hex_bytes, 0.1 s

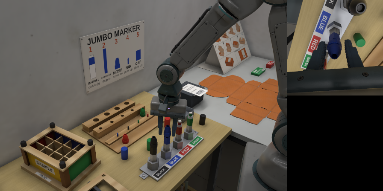R 80 542 713, 0 100 0, -98 0 20, 33. Camera 652, 0 49 87, 100 0 0

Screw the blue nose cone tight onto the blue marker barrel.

800800800807806565B28
